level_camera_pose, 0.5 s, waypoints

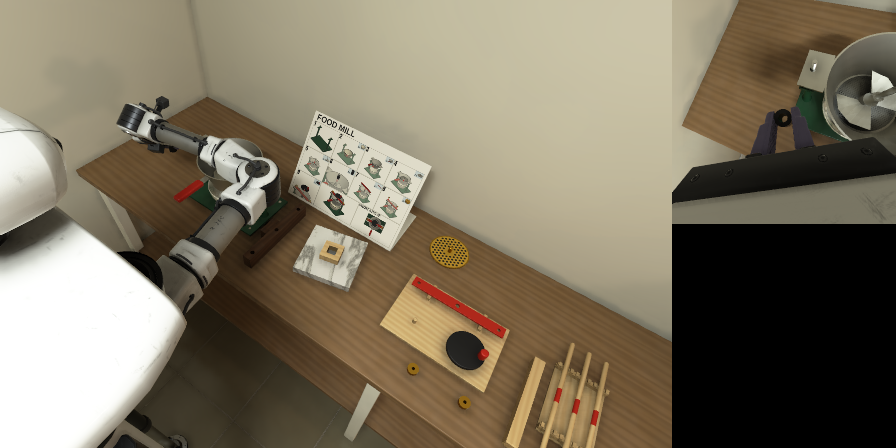R -428 779 920, 3 80 59, 100 0 -6, 21. Base. Camera 1786, 6 77 64, 100 -8 0
R393695480503580559600500494021 B500500500

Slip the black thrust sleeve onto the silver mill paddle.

R434687474505581559600500492000
